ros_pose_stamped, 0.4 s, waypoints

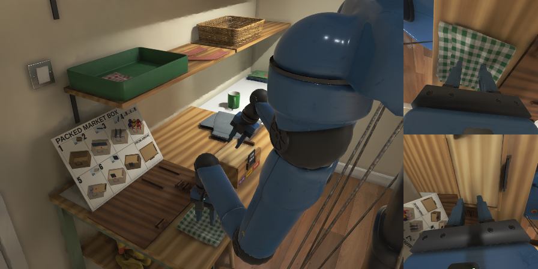R 463 -363 171, 40 0 -91, -91 0 -40, 30. L 413 -58 32, 0 0 -100, 99 11 0, 40. Base. Camera 3 654 815, 45 -75 -48, -86 -52 0
right_pose: {position: {x: 0.4626, y: -0.3634, z: 0.1708}, orientation: {x: -0.694, y: 0.690, z: -0.145, w: 0.147}}
right_gripper: {position: 0.0298}
left_pose: {position: {x: 0.4134, y: -0.0584, z: 0.0318}, orientation: {x: 0.666, y: 0.746, z: -0.001, w: 0.002}}
left_gripper: {position: 0.0396}
base: {forward: 0.0000, left: 0.0000, turn_left: 0.000}

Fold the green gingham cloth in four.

right_pose: {position: {x: 0.4626, y: -0.3634, z: 0.1709}, orientation: {x: -0.694, y: 0.690, z: -0.144, w: 0.147}}
left_pose: {position: {x: 0.4140, y: -0.0575, z: 0.0212}, orientation: {x: 0.707, y: 0.708, z: -0.001, w: 0.000}}
base: {forward: 0.0000, left: 0.0001, turn_left: 0.000}
